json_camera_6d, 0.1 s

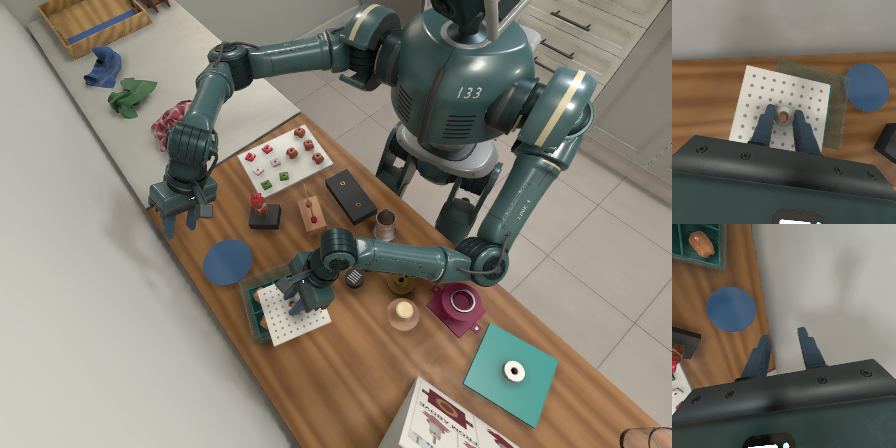R -319 7 709, -37 67 64, -60 36 -72, 38. L -95 171 751, -47 60 64, -38 -80 47, 26. Base. Camera 866, -7 -48 -88
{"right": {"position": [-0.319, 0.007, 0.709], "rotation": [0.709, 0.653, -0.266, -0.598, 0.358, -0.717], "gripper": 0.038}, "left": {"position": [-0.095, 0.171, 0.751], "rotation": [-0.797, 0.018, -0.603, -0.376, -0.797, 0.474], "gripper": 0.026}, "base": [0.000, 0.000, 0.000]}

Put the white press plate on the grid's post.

{"right": {"position": [-0.319, 0.007, 0.709], "rotation": [0.709, 0.653, -0.265, -0.598, 0.358, -0.717], "gripper": 0.038}, "left": {"position": [-0.097, 0.173, 0.766], "rotation": [-0.805, 0.001, -0.594, -0.353, -0.805, 0.476], "gripper": 0.000}, "base": [0.000, 0.000, 0.000]}
